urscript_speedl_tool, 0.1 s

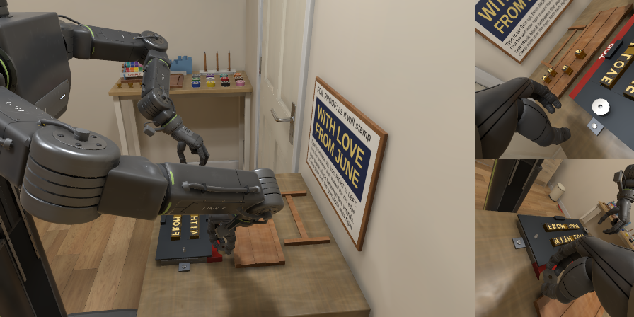R -30 495 541, 1 100 0, -62 1 78, 19, tips 12 22 104, 21 54 106, 5 53 105, -8 35 48, -18 34 44. L -131 476 859, 2 100 0, -99 2 14, 31, tips 13 -17 105, 20 -61 105, 5 -61 105, -9 -34 56, -18 -33 50. Base. Camera 555, 0 47 88, 100 0 0

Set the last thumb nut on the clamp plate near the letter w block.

speedl(in_tool([0.035, 0.112, -0.010, -0.02, 0.12, -1.82]), a=5) # right
rq_move(243) # right
set_thumb([0.000, 0.000, 0.000]) # right
set_index([0.000, 0.000, 0.000]) # right
set_middle([0.000, 0.000, 0.000]) # right
set_ring([0.000, 0.000, 0.000]) # right
set_little([0.000, 0.000, 0.000]) # right
speedl(in_tool([0.073, 0.002, 0.018, 0.09, -0.01, -0.12]), a=5) # left
rq_move(158) # left
set_thumb([0.000, 0.000, 0.000]) # left
set_index([0.000, 0.000, 0.000]) # left
set_middle([0.000, 0.000, 0.000]) # left
set_ring([0.000, 0.000, 0.000]) # left
set_little([0.000, 0.000, 0.000]) # left
set_base([0.000, 0.000, 0.00])
